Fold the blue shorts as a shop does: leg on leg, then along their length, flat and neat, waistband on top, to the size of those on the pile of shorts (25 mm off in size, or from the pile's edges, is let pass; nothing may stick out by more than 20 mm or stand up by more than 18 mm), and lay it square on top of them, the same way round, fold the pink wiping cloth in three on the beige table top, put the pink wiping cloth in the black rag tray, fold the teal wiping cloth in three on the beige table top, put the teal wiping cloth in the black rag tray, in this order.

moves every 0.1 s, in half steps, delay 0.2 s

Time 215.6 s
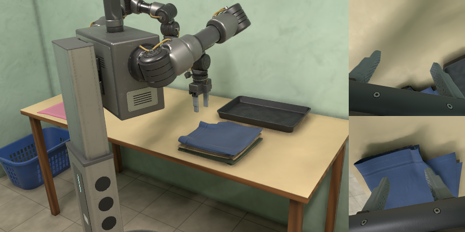C523 R524665646500600500561500579066e554562605 L495640720500600500599500516090e439552739

R479534519500498500500
R482530517500498500504
R486524514
R487518510
R492510503
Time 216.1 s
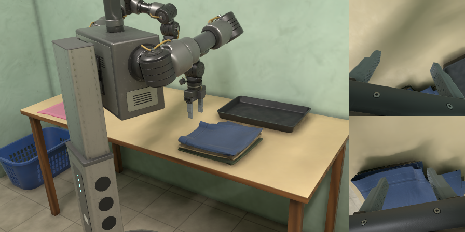C523 R518673651500600500560500580070e549569611 L495640720500600500599500516090e439552739

R497504501
hold
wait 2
R503500499500498500492e497492501
R506500496500498500478
R509500493
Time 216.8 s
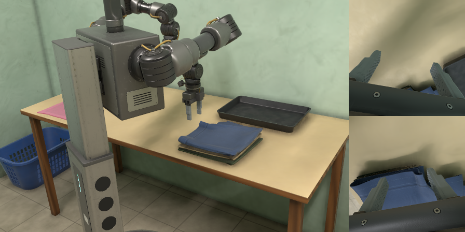C523 R518675652500600500560500580070e548570612 L495640720500600500599500516090e439552739

R512502492500500500463
R513504490
R512506492500500500480
R512506492
R513506495501500498492
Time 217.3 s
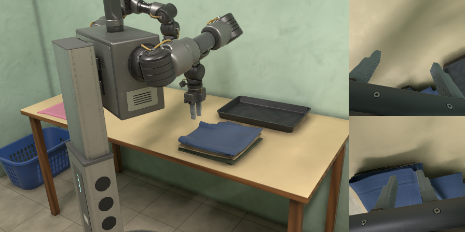C523 R520675650500600500560500580027e550570611 L495640720500600500599500516090e439552739

R511508494
R510510496500500500496
R510510497
R508510501
R506510502
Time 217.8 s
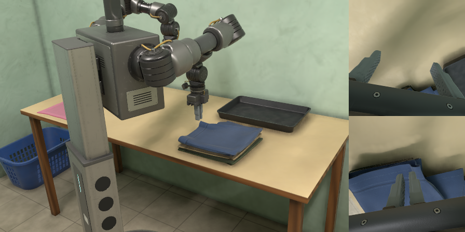C523 R523677649500600500560500580010e552571609 L495640720500600500599500516090e439552739

R506512502
R506514502
R507518505
R508518506
R508518507
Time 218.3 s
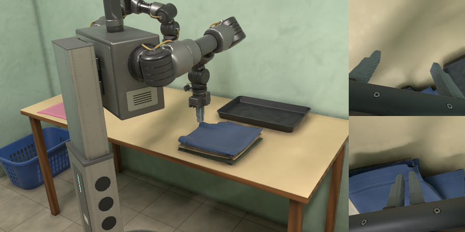C523 R525680650500600500560500580010e552574610 L495640720500600500599500516090e439552739

R506518507
R504518506e505524498
R504514506e509528495
R505512504e506526496
R505508504
